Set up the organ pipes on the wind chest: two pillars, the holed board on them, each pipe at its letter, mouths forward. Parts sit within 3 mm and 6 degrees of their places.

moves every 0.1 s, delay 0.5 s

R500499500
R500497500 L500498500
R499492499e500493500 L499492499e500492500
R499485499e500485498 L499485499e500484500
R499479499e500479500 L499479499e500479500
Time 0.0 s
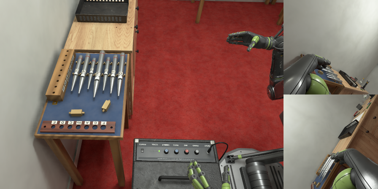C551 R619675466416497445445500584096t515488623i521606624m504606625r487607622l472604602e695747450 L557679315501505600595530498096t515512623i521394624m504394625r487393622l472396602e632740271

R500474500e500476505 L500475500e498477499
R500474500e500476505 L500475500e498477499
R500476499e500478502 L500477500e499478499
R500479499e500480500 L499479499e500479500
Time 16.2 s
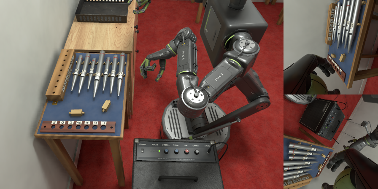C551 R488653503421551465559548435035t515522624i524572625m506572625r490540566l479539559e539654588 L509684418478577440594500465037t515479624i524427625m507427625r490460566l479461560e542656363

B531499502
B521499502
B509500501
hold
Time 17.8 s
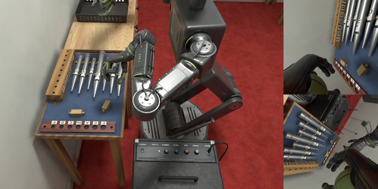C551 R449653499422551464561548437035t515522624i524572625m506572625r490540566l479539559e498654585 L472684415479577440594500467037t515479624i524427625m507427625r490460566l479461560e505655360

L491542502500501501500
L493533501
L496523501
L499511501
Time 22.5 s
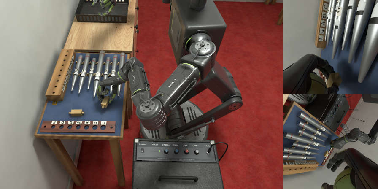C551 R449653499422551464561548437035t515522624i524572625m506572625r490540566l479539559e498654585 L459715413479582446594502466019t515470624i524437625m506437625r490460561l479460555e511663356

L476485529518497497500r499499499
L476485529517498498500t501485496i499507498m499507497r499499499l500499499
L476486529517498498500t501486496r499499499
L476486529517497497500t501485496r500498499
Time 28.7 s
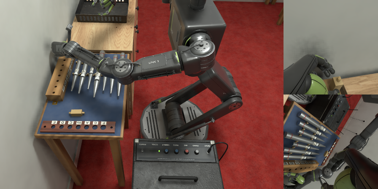C551 R449653499422551464561548436035t515522624i524572625m506572625r490540566l479539559e498654585 L397701492501563578600500499036t514479624i524428625m506428625r490459565l478461558e485669411

L525471473489511510500
L525471472489512510500
L525471472489512511500
L525472472490511511500
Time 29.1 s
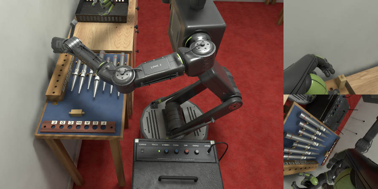C551 R449653499422551464561548437035t515522624i524572625m506572625r490540566l479539559e498654585 L406688479501573568598513485036t514479624i524428625m506428625r490459566l478461559e487661390

L524474473490511510500
L523478473489511510500
L521482473489511510500
L519488472489511511500e515493480
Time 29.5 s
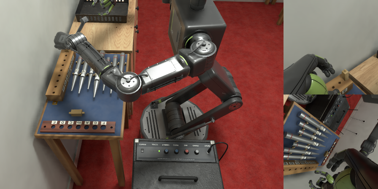C551 R449653499422551464561548436035t515522624i524572625m506572625r490540566l479539559e499654585 L415677468498583556592523468036t514479624i524428625m506428625r490459566l478461559e491656379

L517494472489511511500e517495482
L514501473489511510500e516500483
L512507473489511510500e515504485
L509513473489511510500
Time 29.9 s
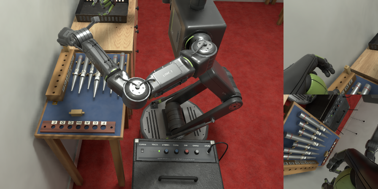C551 R449653499422551464561548437035t515522624i524572625m506572625r490540566l479539559e499654585 L426666454491591541579532447036t514479624i524428625m506428625r490459566l478461559e500650366

L507520473490511510500
L505526473490511511500
L503530473489511511500
L502533474489511511500
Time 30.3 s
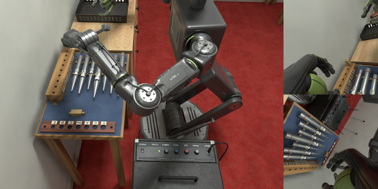C551 R449653499422551464561548437035t515522624i524572625m506572625r490540566l479539559e499654585 L431665443482594529565534432036t514479624i524428625m506428625r490459566l478461559e505649360

L502535474489511511500
L502536473489510511500
L501536472489510511500e516510492
L501536472489511511500
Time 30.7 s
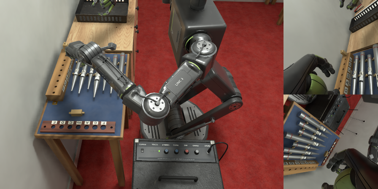C551 R449653499422551464561548437035t515522624i524572625m506572625r490540566l479539559e498654585 L434675429469594517545530416036t514479624i524428625m506428625r490459566l478461559e514656352

L501535473489511511500
L501535473489510511500
L501534475489510510500
L501526480491508508500
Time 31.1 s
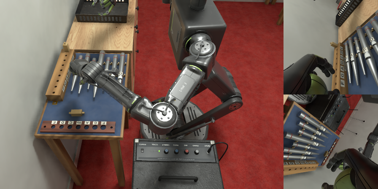C551 R449653499422551464561548437035t515522624i524572625m506572625r490540566l479539559e498654585 L433689418457590509529523407036t514479624i524428625m506428625r490459566l478461559e520661349

L501517486494506506500
L501508493
L501502499
L501499501
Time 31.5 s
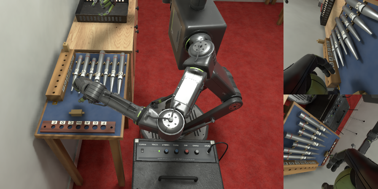C551 R449653499422551464561548437035t515522624i524572625m506572625r490540566l479539559e499654585 L433705406443582502511510401036t514479624i524428625m506428625r490459566l478461559e526666346

hold
hold
hold
L501499501
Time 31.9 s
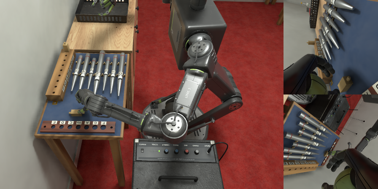C551 R449653499422551464561548437035t515522624i524572625m506572625r490540566l479539559e498654585 L433713399436577500502501400036t514479624i524428625m506428625r490459566l478461559e529669346

hold
L500499501
hold
L501499501
hold
L499503500
L495511498499500501500
L492515498
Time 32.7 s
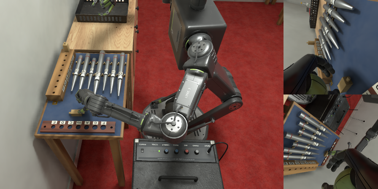C551 R449653499422551464561548437035t515522624i524572625m506572625r490540566l479539559e498654585 L432713399436577500502501400036t514479624i524428625m506428625r490459566l478461559e529669346

L492516499
L493515500
L494514500e493505505
L496509500
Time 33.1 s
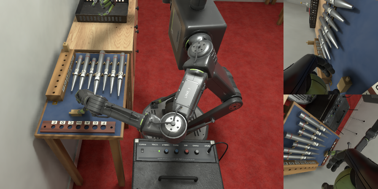C551 R449653499422551464561548437035t515522624i524572625m506572625r490540566l479539559e498654585 L432715399436577500502501400036t514479624i524428625m506428625r490459566l478461559e529669346

L499503500
hold
L501499500
hold
